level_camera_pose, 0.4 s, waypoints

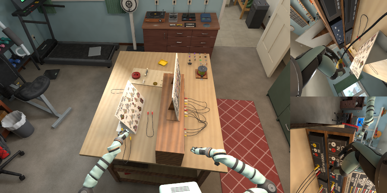R 292 1195 524, -2 71 70, -100 0 -3, 10, tips 15 24 91, 14 56 92, 5 37 62. L -239 1126 651, -37 34 87, -92 0 -39, 3, tips 15 -28 90, 16 -48 92, 6 -38 53. Base. Camera 1413, -5 76 65, 100 6 0
R573799381498571570400500497010t500500500i500500500m500500500 L440781413463534587408500461003t500500500i500500500m500500500 B500500500

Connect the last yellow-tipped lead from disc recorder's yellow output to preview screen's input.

Ri500501499 L441760411469506595405500469000t501494497i501506496
